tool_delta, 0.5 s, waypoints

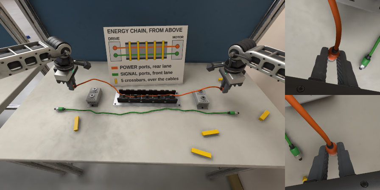R 398 421 393, 22 98 0, 3 -1 100, 16. L -347 419 410, -22 97 2, 0 2 -100, 16. Base. Head 0 50. Camera 493, 0 77 64, 100 0 0

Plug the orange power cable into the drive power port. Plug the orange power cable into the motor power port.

R529499480496563507484 L530503480510563481484 B500500500
